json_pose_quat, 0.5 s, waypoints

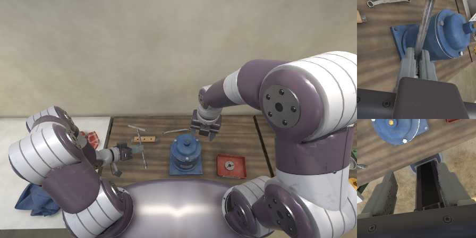R 318 -95 478, 0 1 -100, -24 -97 -1, 60. L 364 188 262, 47 -69 -55, -44 -72 53, 9. Base. Camera 12 0 1060, 55 -1 -84, -1 -100 0
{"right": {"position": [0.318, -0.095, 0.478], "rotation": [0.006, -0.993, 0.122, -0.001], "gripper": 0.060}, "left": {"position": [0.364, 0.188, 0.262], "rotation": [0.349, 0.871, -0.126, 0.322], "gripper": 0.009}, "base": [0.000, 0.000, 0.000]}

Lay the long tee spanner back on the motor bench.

{"right": {"position": [0.303, -0.185, 0.473], "rotation": [0.001, -0.966, 0.257, -0.002]}, "left": {"position": [0.360, 0.205, 0.236], "rotation": [0.327, 0.917, 0.027, 0.225], "gripper": 0.000}}
